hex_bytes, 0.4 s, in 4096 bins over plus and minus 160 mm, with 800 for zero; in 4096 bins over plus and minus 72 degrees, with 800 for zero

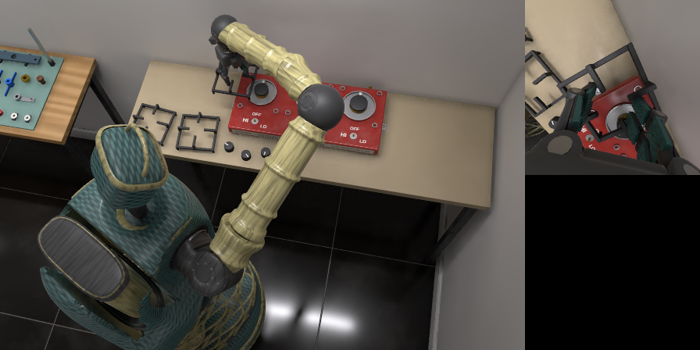R -211 1523 1064, 0 100 1, 85 0 52, 60. Base. Camera 2482, -7 91 41, 100 8 0

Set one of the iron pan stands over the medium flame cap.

53AA4B8C27F87FC7EC8C0800800800
